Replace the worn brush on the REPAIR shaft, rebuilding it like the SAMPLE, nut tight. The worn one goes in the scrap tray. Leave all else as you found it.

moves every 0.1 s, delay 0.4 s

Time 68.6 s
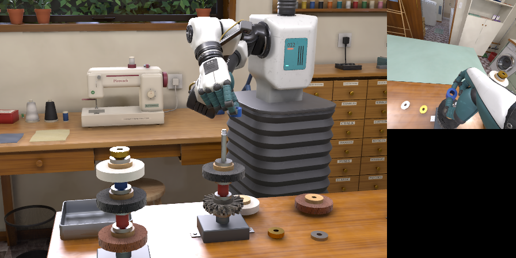C515 R526564527540591493483500401011t518528607i518564608m507545563r490542556l478541551e512572617

R545524493
R539533494
R531541495
R526545496
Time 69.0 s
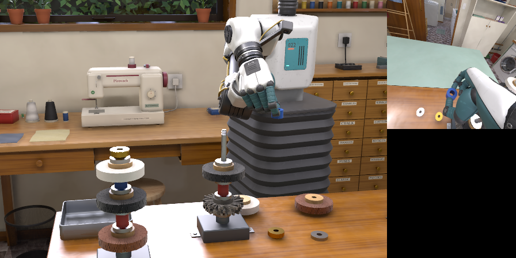C515 R549565523540591493484500401011t518528607i518564608m507545563r490542556l478541551e533573612

R523547497
R522548498
R522548498
R522547497
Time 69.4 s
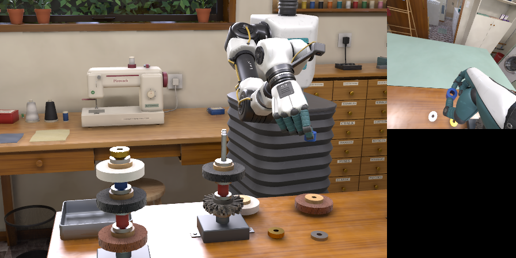C515 R565579520540591493484500401011t518528607i518564608m507545563r490543556l478542551e546579615

R522546497
R521547498
R518547498
R515544499
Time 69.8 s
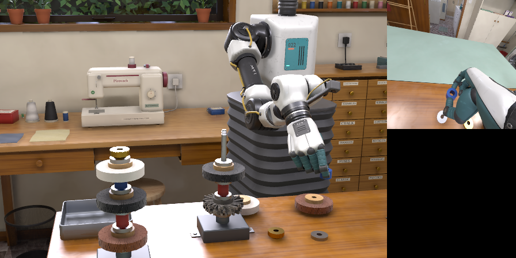C515 R575600518540591494484500401011t518528607i518564608m507545563r490543556l478542551e552586621

R508537500
R503530501
R501520501
R501511501
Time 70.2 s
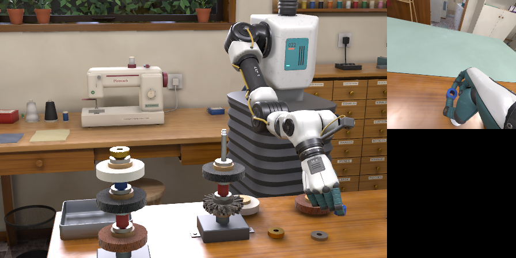C515 R584621517540591494484500401011t518528607i518564608m507545563r490543556l478542551e557588623

R501504502
R500500502
hold
hold
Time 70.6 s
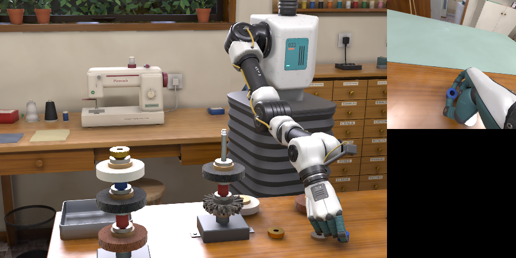C515 R586635516540591493484500401011t518528607i518564608m507545563r490543556l478542551e559587624

hold
hold
R500497501
Rt499511495i503486493
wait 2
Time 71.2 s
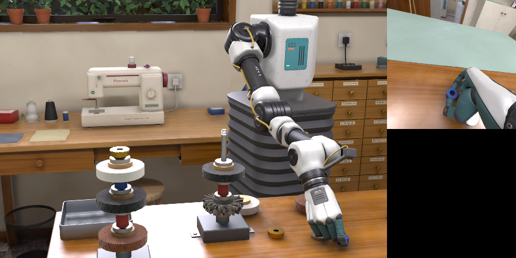C515 R586637516540591493483500401011t518528607i518564608m507545563r490543556l478542551e559587624

Rt500506498i501493497
Rt501500500i499500500
Rt501497500i499502500
Rt500495500i499504499
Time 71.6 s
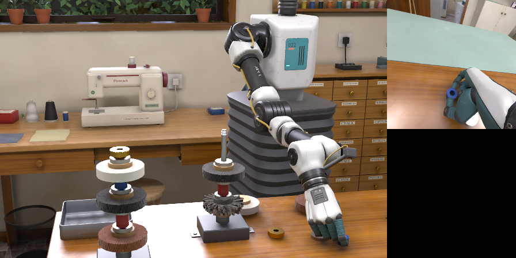C515 R585637516540591493483500401011t517528607i519564608m507545563r490543556l478542551e559587624

Rt500492501i499507499m500499503r500499502l500499501
Rt499496500m500499506r500499504l501498505
Rt500499499r500499503l500499503
Ri500501500m500500506r500499506l501498503
